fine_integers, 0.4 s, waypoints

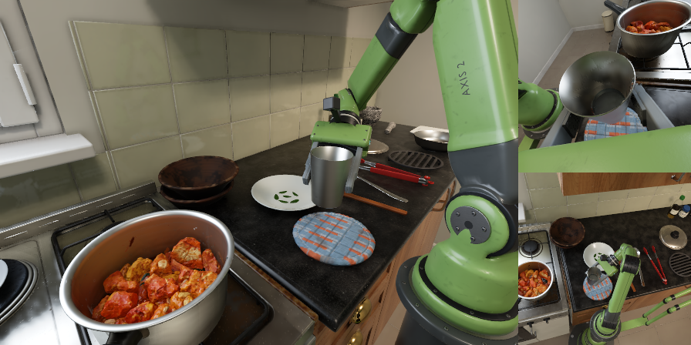R 226 35 154, -30 81 -50, 94 35 0, 67. Camera 11 405 370, 66 -62 -42, -69 -73 -2
22603,3520,15368,-12449,-17909,-7199,6667

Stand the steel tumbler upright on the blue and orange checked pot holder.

22316,-438,8403,-12536,-17876,-7248,5721
